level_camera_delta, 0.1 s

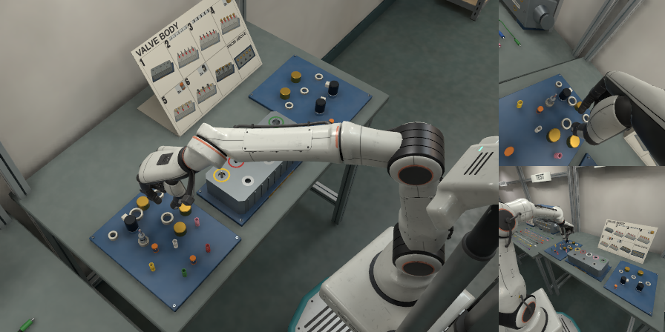R -211 1106 690, 0 100 1, -95 0 31, 10, tips 21 44 177, 22 90 178, 9 61 105, -14 57 94, -30 55 84. Base. Camera 1224, 0 81 59, 100 0 0

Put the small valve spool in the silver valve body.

R462503470499489501501t500500500i500500500m500500500r500501500l500500500 B500500500
